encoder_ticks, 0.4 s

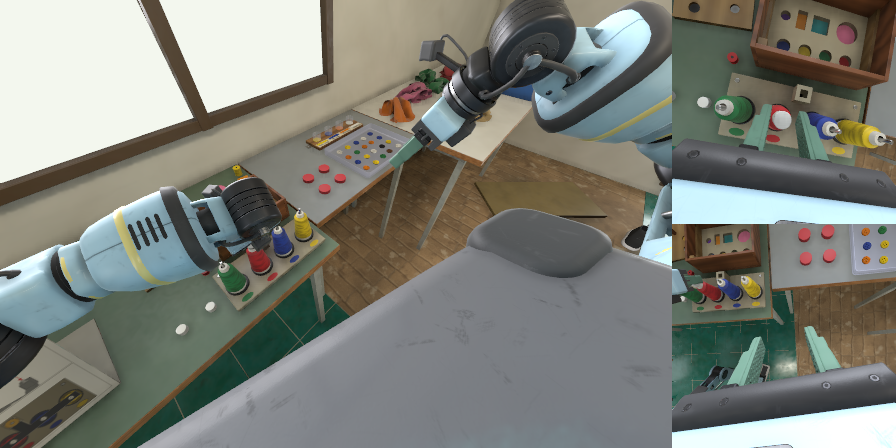R joints 107 85 -63 130 -87 81 22, 417 -343 1121, 46 20 -87, 42 -91 1, 52. L joints 101 6 -91 93 -129 95 102, 522 -18 936, 48 14 -87, 28 -96 0, 32. Torso joints 452. Base. Head -30 50. Camera 153 -39 1363, 56 -32 -77, -50 -87 0
3267,3011,1336,3532,1063,2966,2302,52,3193,2117,1016,3103,576,3134,3212,32,452,0,0,2048,1706,2617

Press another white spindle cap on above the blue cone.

3258,2979,1330,3543,1030,2966,2352,43,3209,2128,1030,3123,591,3148,3205,32,452,0,0,2048,1706,2617
